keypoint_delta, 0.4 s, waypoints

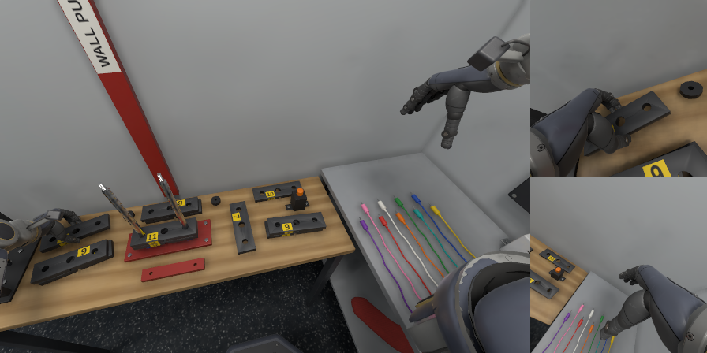R 327 269 386, 0 100 0, -22 0 98, 96, tips 15 -12 123, 21 106 124, 4 106 125, -13 107 122, -28 104 102. L -586 633 342, 13 99 9, 46 2 -89, 48, tips 16 -16 124, 23 -79 125, 6 -79 125, -10 -43 56, -22 -42 51. Base. Head -12 48. Camera 1416, 0 74 67, 100 0 0

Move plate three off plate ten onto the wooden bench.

R501500499500500501500500501t500500500 L500505499494500514507501488t502462488i498522495m499520494r500501500l501501500 B500500500
